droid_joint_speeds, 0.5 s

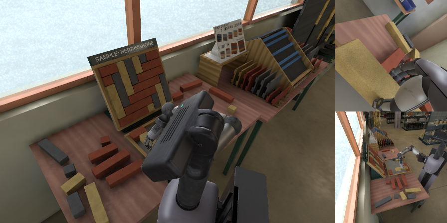R joints 85 123 93 125 -55 -70 -65, 270 -339 914, -1 0 -100, 49 87 0, 42, tips 13 12 105, 18 67 105, 3 67 105, -10 67 102. Torso joints 718. Base. Camera 56 273 1720, 19 -73 -66, -95 -30 6

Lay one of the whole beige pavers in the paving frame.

[-0.04, -0.05, -0.31, -0.04, -0.10, 0.26, -0.17, 0.66, 0.000, 0.000, 0.000, 0.000, 0.000, 0.000, 0.000, 0.000, 0.000, 0.000, 0.000, 0.000, 0.000, 0.000, 0.000, 0.000]
